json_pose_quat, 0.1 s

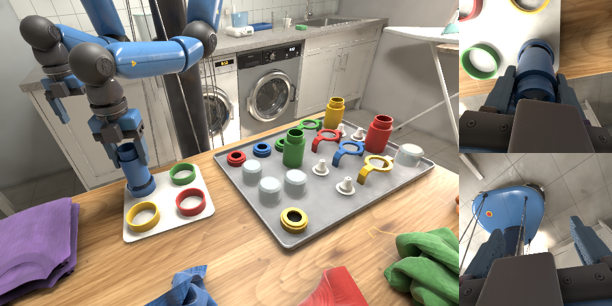R 289 -250 146, 0 0 -100, 0 -100 0, 94. L 477 -64 104, 0 0 -100, 0 -100 0, 55. Base. Camera 928 167 423, -81 1 -58, 7 100 -7
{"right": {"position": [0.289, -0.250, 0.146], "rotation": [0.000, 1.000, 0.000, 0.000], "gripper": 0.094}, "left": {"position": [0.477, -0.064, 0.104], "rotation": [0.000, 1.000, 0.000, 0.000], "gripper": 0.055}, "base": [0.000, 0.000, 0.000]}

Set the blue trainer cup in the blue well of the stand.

{"left": {"position": [0.477, -0.064, 0.101], "gripper": 0.045}}
